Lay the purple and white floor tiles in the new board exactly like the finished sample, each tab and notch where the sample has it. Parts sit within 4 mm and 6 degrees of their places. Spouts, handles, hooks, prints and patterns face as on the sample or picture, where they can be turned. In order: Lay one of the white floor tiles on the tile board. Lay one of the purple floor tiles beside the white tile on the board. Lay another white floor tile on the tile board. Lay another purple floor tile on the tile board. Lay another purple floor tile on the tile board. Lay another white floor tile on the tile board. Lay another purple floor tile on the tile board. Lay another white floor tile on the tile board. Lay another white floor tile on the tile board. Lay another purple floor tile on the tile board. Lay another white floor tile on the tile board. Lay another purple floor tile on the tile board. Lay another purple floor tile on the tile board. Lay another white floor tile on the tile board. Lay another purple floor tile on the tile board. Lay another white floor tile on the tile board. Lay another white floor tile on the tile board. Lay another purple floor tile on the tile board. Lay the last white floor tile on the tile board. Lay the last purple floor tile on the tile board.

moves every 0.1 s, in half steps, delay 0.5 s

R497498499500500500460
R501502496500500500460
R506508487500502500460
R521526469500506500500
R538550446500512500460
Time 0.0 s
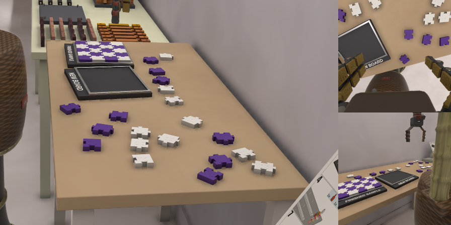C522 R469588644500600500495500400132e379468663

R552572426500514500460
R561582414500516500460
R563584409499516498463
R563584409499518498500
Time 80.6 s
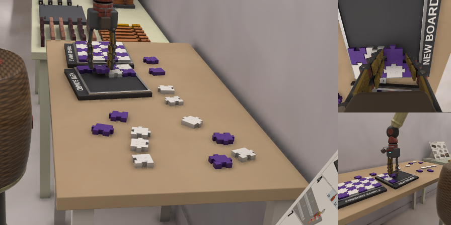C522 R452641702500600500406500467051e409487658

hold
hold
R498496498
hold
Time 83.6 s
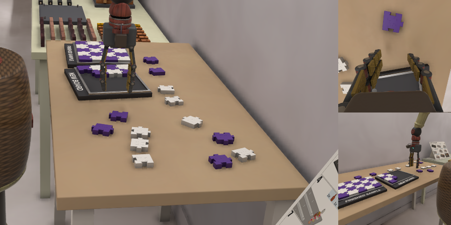C522 R472638638500600502401500485061e417481624

R540524375496510500500
R536528384496510498500
R529528402496508498500
R521522430
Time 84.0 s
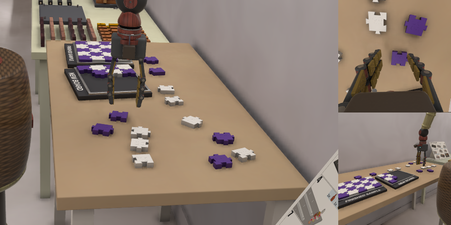C522 R479638616500600501400500492061e420482615

R513514458498502500500
R506506482
hold
hold
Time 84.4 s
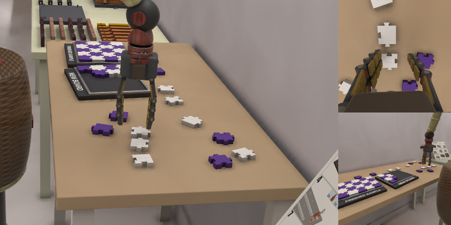C522 R487643591499600501400499499061e428488603

hold
hold
hold
R496496504
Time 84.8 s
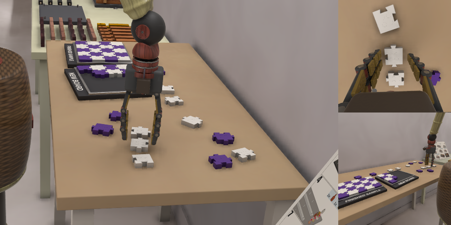C522 R491647580499600501400499501061e432492597

hold
hold
hold
R500504504
R500512506
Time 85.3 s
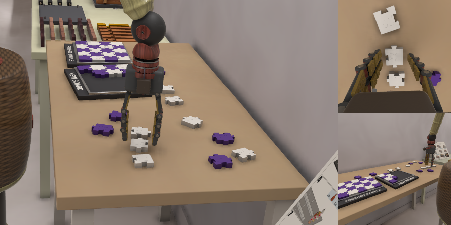C522 R491647580500600500400500501061e432492598

R498514504
R498510502
hold
hold
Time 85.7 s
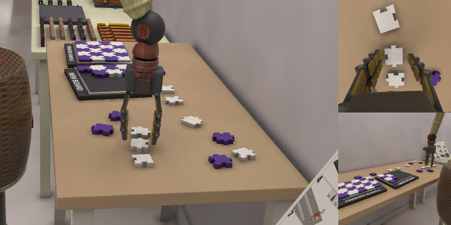C522 R490647581500600500400500501061e432492598

hold
hold
R498498502500502500479
hold
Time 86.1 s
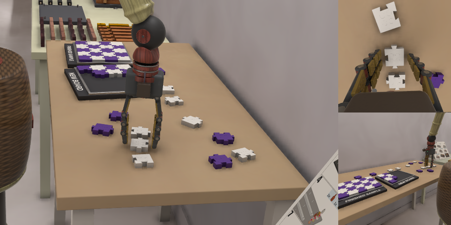C522 R491650581500600500400500501061e434494597

hold
hold
hold
R496496500
hold
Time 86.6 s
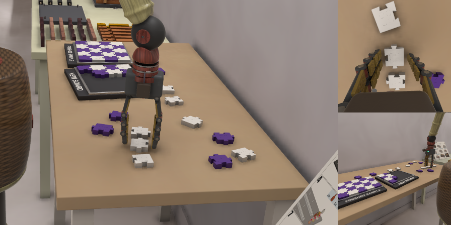C522 R491650581499600501400499502061e434494598

hold
R498492502
R498478502498498498495
R496460506
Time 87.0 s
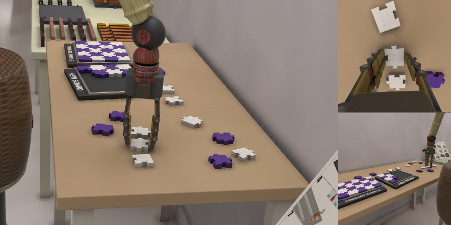C522 R491650581499600501400499502045e434494597

R490448520500498500500
R479446542
R467454576500494500500
R455464605500490500500
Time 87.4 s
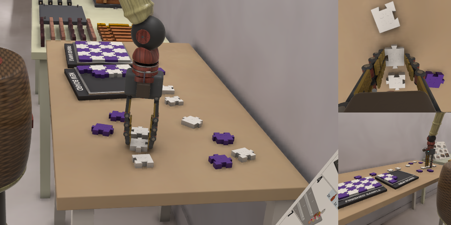C522 R491649581500600500400500502044e434494597

R446480623500488500500
R446490627502490502500
R444498627502490502500
R446498627504490502500
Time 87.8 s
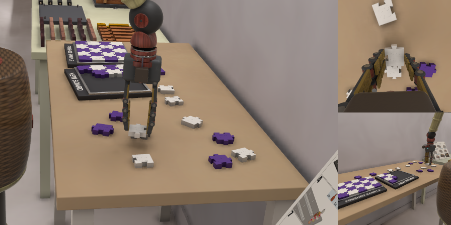C522 R488639589500600500400500500044e425486603

R444498627504488500500
R444498625504490500500
R444498625502490500500
R446498627502490500500
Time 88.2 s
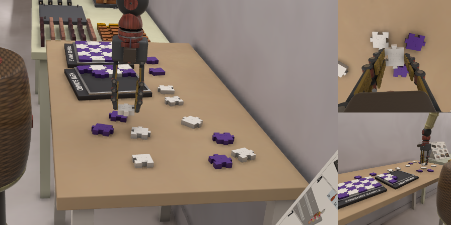C522 R477637614500600499400500492044e418481616

R446498627502488502500
R446500625504488502500
R446502625504490502500
R446504625504490500500
